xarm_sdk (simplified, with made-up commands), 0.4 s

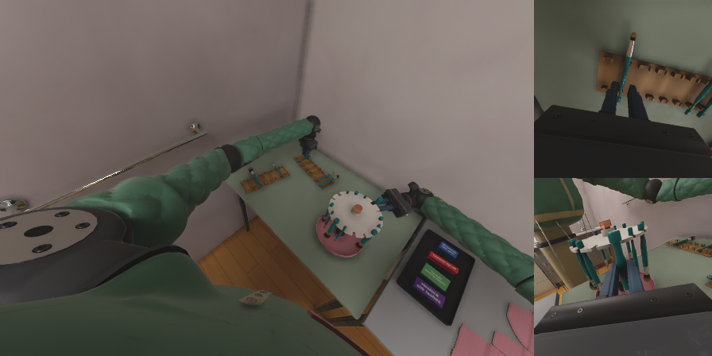R 651 -235 930, -54 84 0, 84 54 0, 16. L 970 121 822, 0 0 -100, -62 -79 0, 18. Base. Camera 138 26 1564, 59 25 -77, 38 -92 -1
right.set_servo_cartesian([651.4, -234.7, 929.8, 86.6, -89.7, -144.1])
right.set_gripper_position(120)
left.set_servo_cartesian([970.0, 120.6, 821.8, 179.9, 0.0, -38.3])
left.set_gripper_position(140)
base.move(0.0, 0.0, 0.0)

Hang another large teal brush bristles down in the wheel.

right.set_servo_cartesian([651.5, -232.7, 929.9, 81.6, -89.7, -139.2])
right.set_gripper_position(94)
left.set_servo_cartesian([969.7, 120.5, 821.9, 179.9, -0.1, -38.2])
base.move(-0.1, 0.0, 0.0)
